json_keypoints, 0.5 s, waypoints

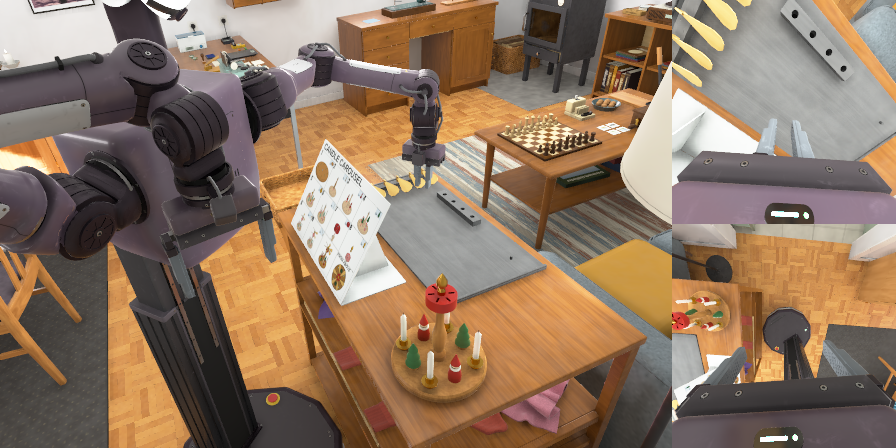R 292 -163 1242, 0 0 -100, -50 -87 0, 110. L 290 624 945, 0 0 -100, 100 -5 0, 20. Base. Camera 690 -514 1651, -43 70 -57, 88 47 -9
{"right": {"points": [292.1, -162.9, 1362.4, 324.3, -106.9, 1242.2, 259.6, -219.6, 1242.6]}, "left": {"points": [290.5, 624.5, 1065.3, 309.9, 623.0, 945.2, 270.0, 625.2, 945.3]}, "base": [0.0, 0.0, 0.000]}

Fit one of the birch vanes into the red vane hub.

{"right": {"points": [292.1, -162.7, 1362.2, 324.2, -106.7, 1242.0, 259.5, -219.4, 1242.4]}, "left": {"points": [182.0, 711.0, 1021.1, 185.7, 715.3, 899.5, 150.8, 696.3, 904.4]}, "base": [-0.1, 0.0, 0.000]}
